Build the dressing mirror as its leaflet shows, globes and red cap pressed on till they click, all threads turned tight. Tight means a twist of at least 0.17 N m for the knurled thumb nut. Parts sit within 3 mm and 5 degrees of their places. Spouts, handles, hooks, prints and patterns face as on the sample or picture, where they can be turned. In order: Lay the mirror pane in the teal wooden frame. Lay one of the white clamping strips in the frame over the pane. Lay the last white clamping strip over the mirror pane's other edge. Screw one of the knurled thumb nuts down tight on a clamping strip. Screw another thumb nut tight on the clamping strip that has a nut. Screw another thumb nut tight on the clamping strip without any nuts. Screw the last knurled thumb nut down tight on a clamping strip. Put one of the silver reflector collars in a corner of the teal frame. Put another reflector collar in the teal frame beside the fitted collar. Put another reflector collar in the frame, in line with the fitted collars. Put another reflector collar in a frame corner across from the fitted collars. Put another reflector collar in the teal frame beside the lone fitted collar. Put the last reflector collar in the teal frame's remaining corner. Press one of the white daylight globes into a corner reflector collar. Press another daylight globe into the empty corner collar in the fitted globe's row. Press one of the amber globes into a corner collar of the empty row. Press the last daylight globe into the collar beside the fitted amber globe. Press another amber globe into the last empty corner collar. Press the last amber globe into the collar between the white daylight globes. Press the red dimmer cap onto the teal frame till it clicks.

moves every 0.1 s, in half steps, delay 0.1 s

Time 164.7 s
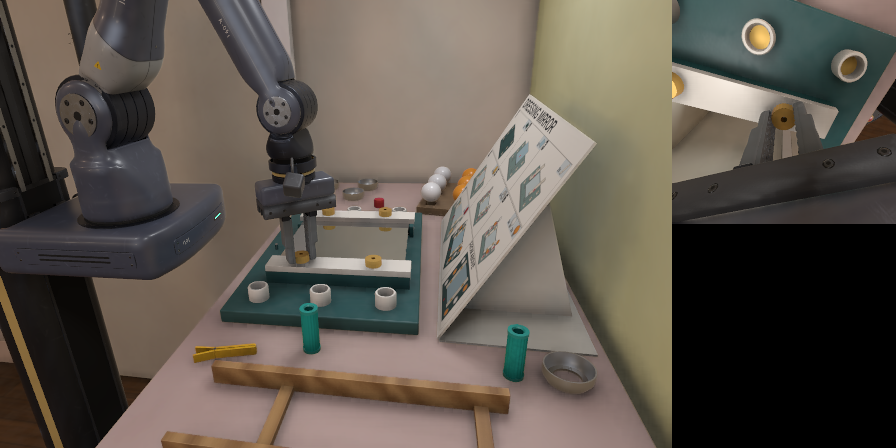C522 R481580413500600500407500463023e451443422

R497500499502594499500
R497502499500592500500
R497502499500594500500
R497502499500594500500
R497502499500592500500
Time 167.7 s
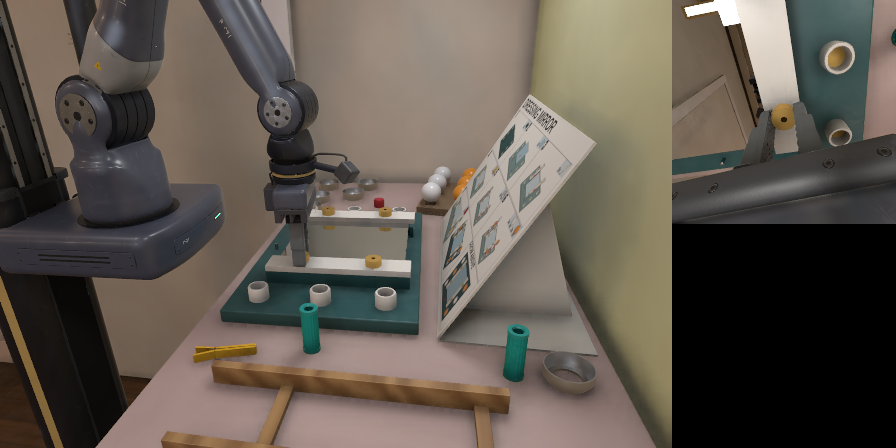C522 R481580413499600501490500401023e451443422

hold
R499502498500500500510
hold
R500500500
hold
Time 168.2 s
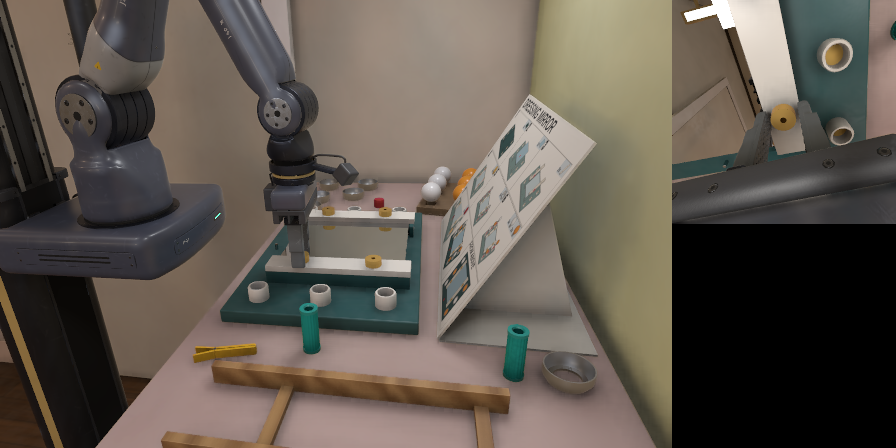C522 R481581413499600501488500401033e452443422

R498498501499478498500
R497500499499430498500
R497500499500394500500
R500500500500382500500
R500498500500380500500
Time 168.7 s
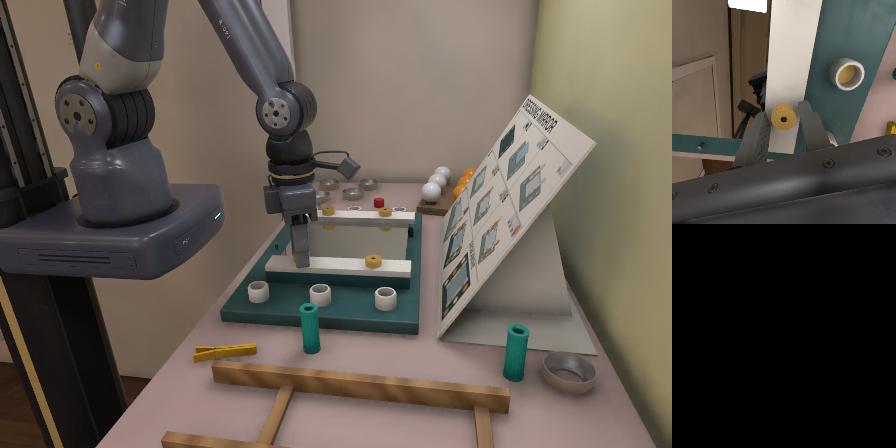C522 R481581413500600500532500405033e452443422

R499498498500378500500
R499500498500380500500
R498500501500382500500
R498500501500382500500
R499498498500380500500
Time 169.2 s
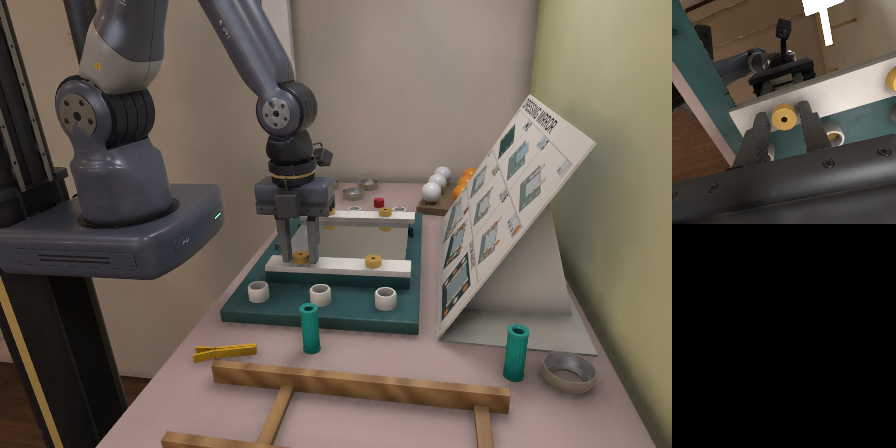C522 R481581413500600501599500487033e452443422

R499500498500380500500
R500500500500380500500
R498500501498378501500
R498498501500380500500
R499498498500380500500
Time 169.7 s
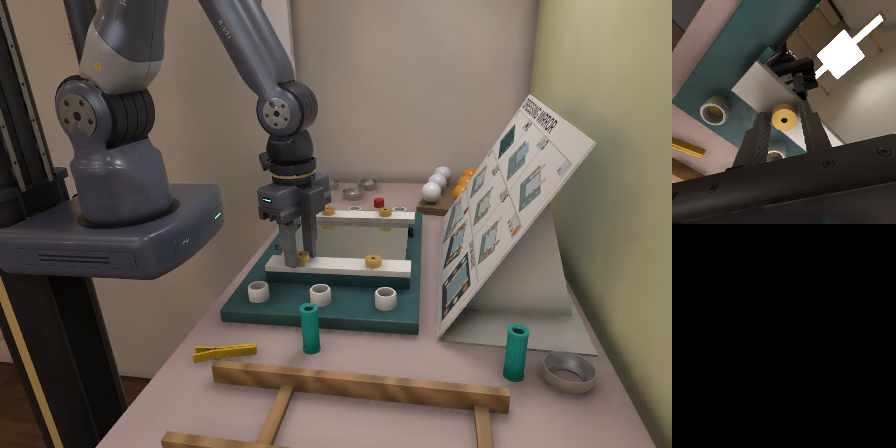C522 R481581413499600500554500584033e452443422

R499500498500380500500
R500500500500380500500
R498500501500378500500
R497500499500380500500
R499498498500380500500
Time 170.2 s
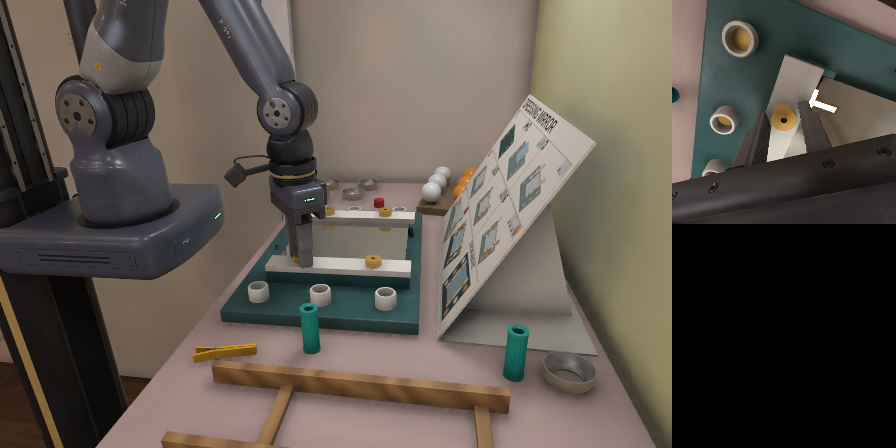C522 R481581413499600501458499591033e452443422

R500498500500380500500
R500500500499378498500
R497500499499402498500
R497500499500448500500
hold
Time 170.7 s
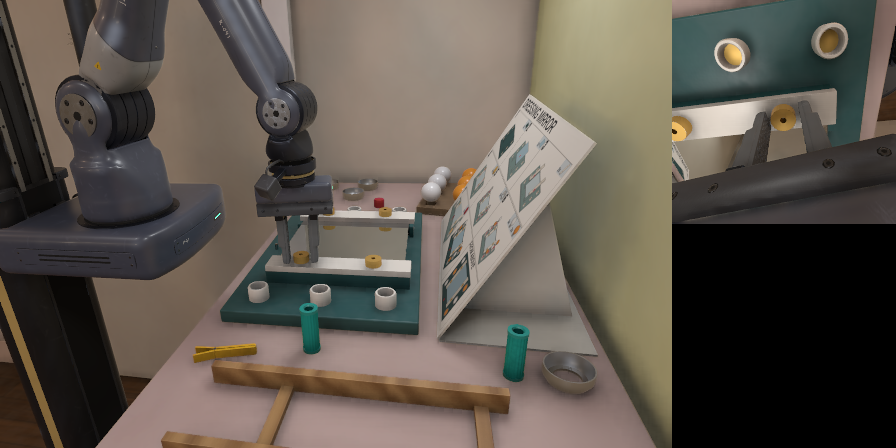C522 R481581413500600500400500497033e451443422

hold
hold
R500498500500500500467
hold
hold
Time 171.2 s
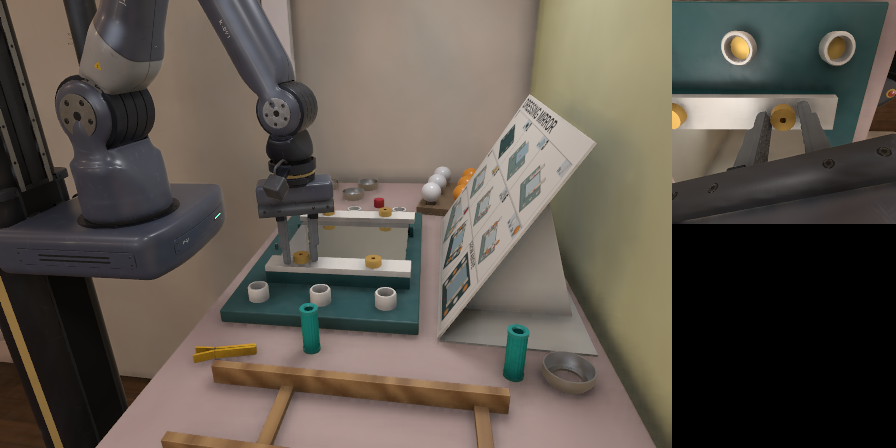C522 R481581413500600501401500490027e452443422

R497500499
hold
hold
R497500499500522500500
R497500499500564500500
R497500499500598500500
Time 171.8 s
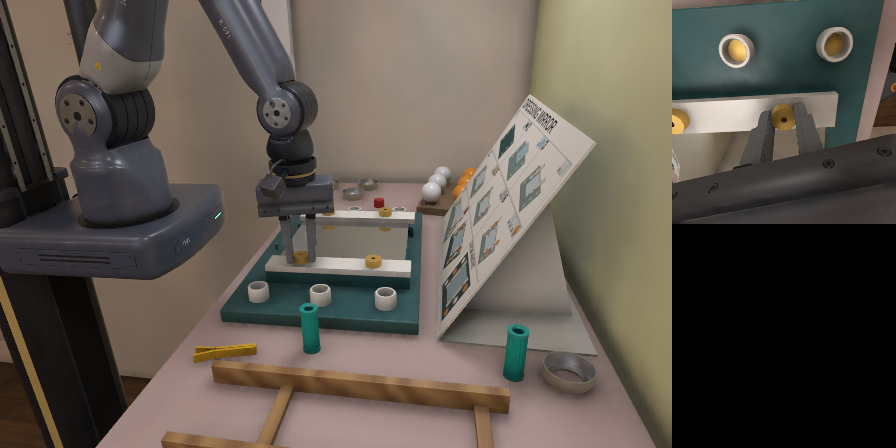C522 R481580413500600500400500502023e452443422

R497500499500610500500
R497500499500610500500
R497500499500612500500
R497500499500612500500
R497500499500610500500
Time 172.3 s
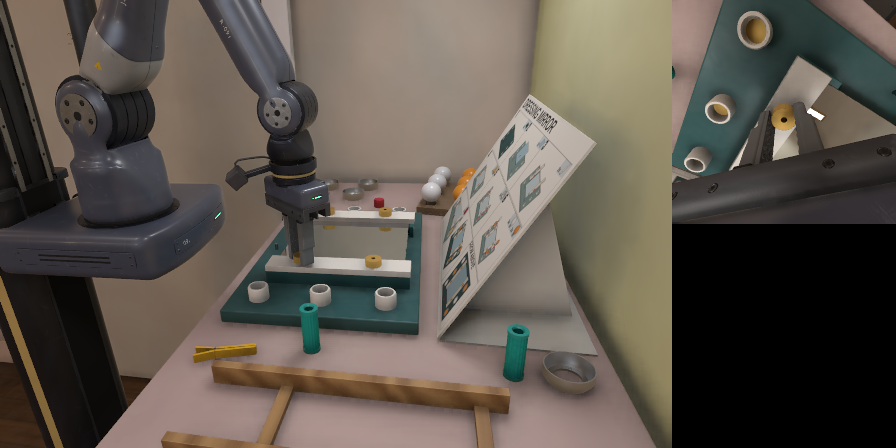C522 R481581413500600500449500586023e452443422

R497500499500612500500
R497500499500612500500
R497500499500610500500
R497500499500610500500
R497500499500612500500
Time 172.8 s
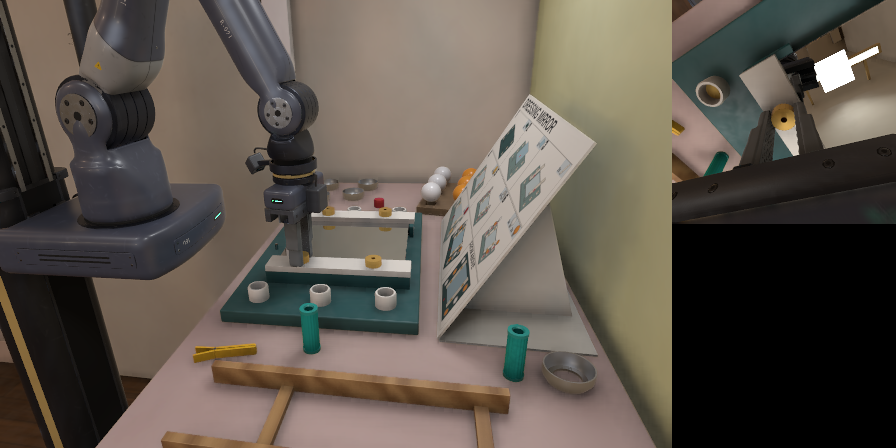C522 R481581413499600500547500588023e452443422

R497500499500612500500
R497500499500610500500
R497500499500610500500
R497500499499612498500
R497500499499610498500
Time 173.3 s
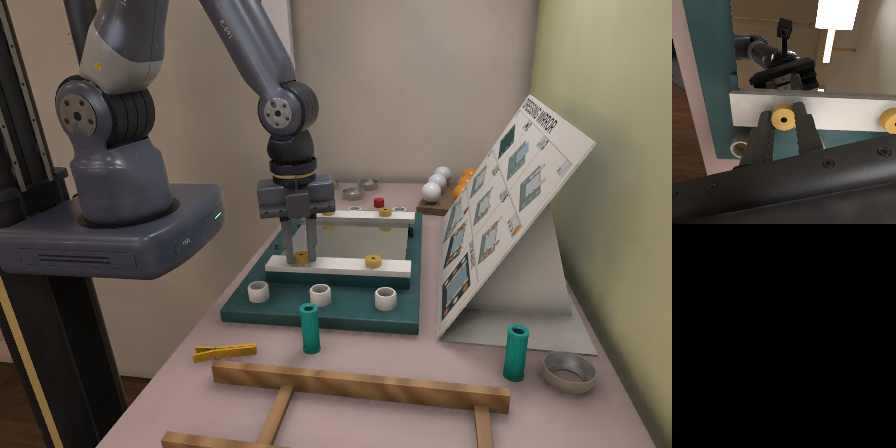C522 R481581413499600500600501504023e452443422

R497500499500610500500
R497500499500612500500
R497500499500612500500
R497500499500612500500
R497500499499610498500
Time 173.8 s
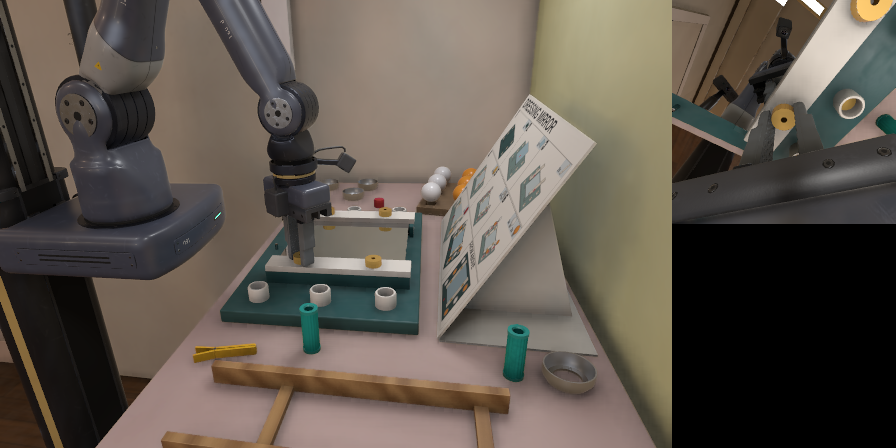C522 R481581413499600500555501416023e452443422

R497500499499610498500
R497500499500590500500
R497500499500546500500
R497500499500514500500
hold
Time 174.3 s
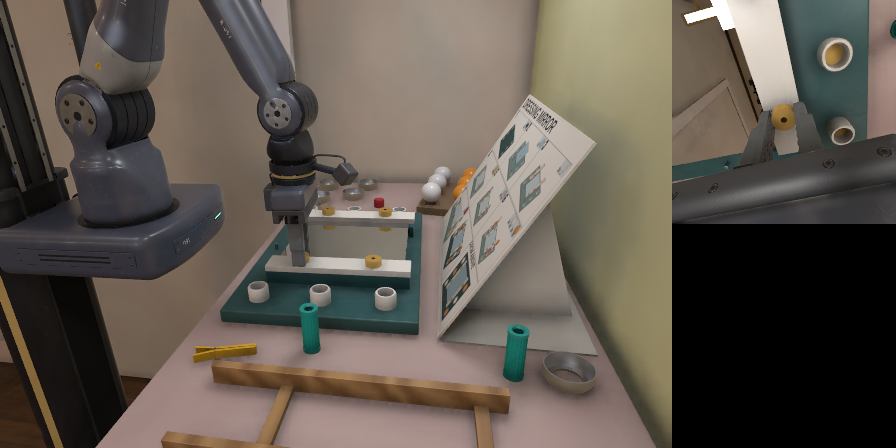C522 R481581413499600500486500401023e452443422

hold
R497500499500500500510
hold
hold
hold
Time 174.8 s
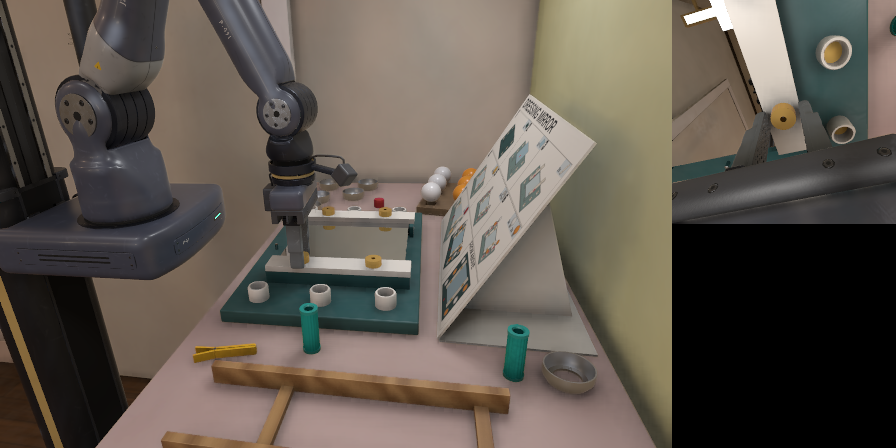C522 R481581413499600500485500401033e452443422

R500500500500478500500
R500500500500434500500
R500498500500402500500
R500498500500392500500
R499500498500390500500
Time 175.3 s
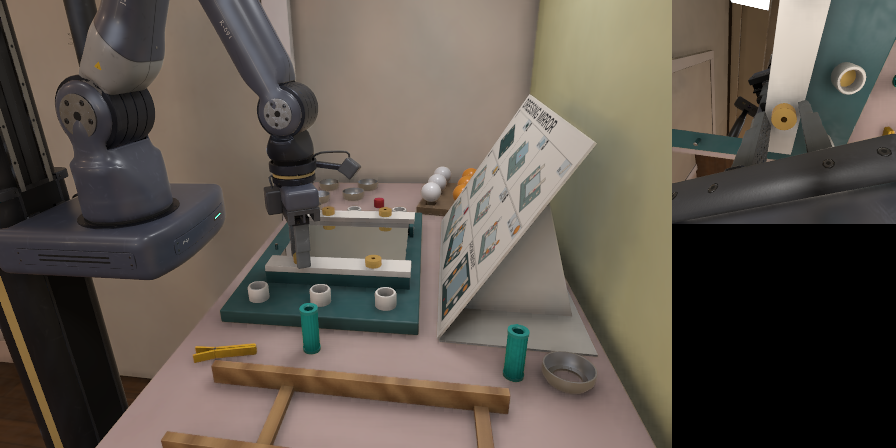C522 R481581413499600500536501407033e452443422

R499500498500388500500
R497498499500390500500
R498498501500390500500
R500500500500390500500
R500500500500390500500
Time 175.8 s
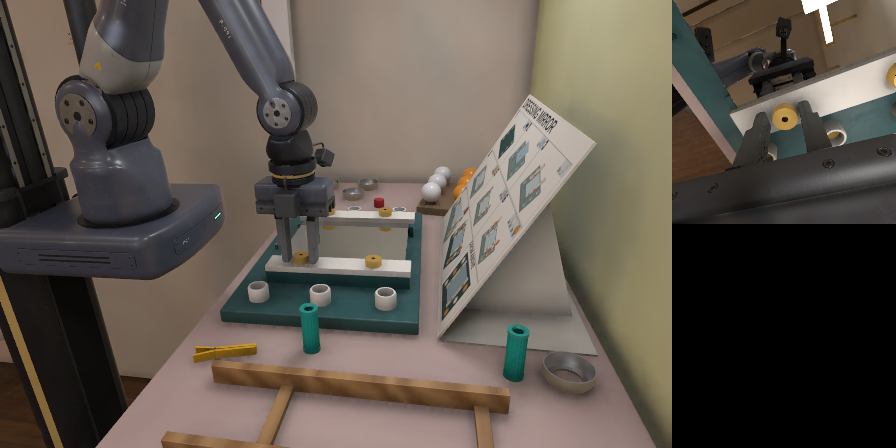C522 R481581413499600500599501483033e452443422

R499500498500390500500
R497500499500390500500
R498500501500390500500
R500498500500388500500
R500498500500388500500
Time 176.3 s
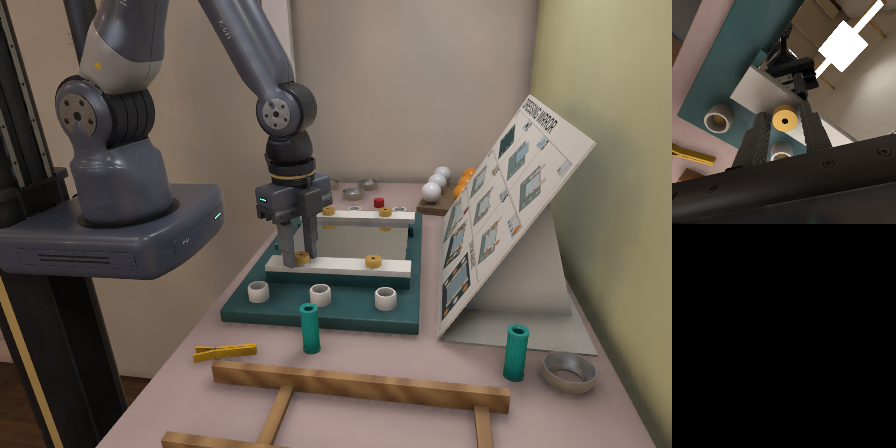C522 R481581413500600500565500576033e452443422

R499500498500390500500
R499500498500390500500
R499500498500390500500
R500498500500390500500
R498498501498390501500
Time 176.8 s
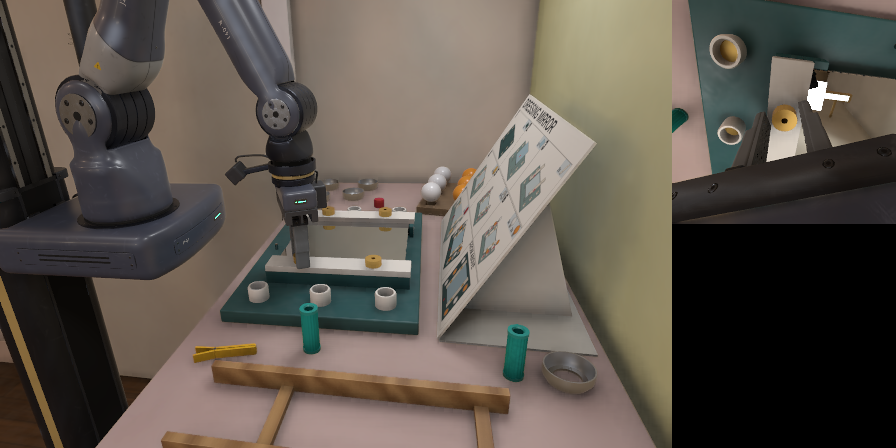C522 R481581413500600501468499595033e452443422

R498500501498388501500
R498500501500390500500
R499500498500388500500
R499498498500390500500
R499500498500410500500
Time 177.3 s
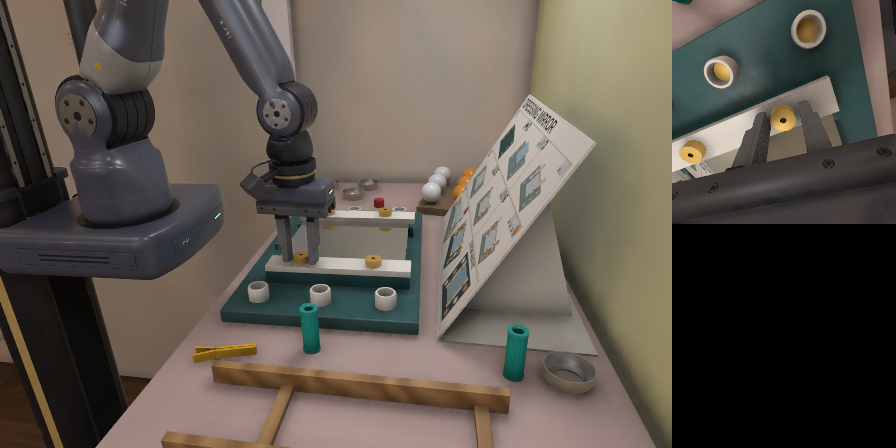C522 R481581413499600500402499521033e452443422

R500500500500454500500
hold
hold
R497498499500500500500
hold
hold
